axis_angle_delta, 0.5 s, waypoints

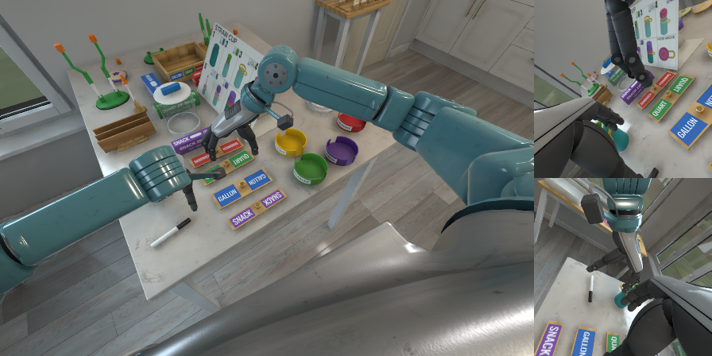R 451 -132 1139, 0 -1 -100, 34 94 0, 85, tips 15 -3 125, 21 96 126, 4 97 125. L 446 0 1083, -1 0 -100, -100 0 1, 96, tips 15 8 124, 21 -102 125, 4 -102 125. Base. Camera 82 -32 1569, 51 -26 -82, -46 -89 0

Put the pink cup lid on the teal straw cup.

right position: 0.0 -0.1 0.0; rotation: 1.00 -0.06 -0.03 0.1; gripper: 8.5; thumb: 0.0 0.0 0.0; index: 0.0 0.0 0.0; middle: 0.0 0.0 0.0
left position: 0.0 -0.1 0.0; rotation: 0.99 0.12 0.04 0.1; gripper: 9.5; thumb: 0.0 -0.1 0.0; index: 0.0 0.0 0.0; middle: 0.0 0.0 0.0
base: -0.3 -6.9 2.0
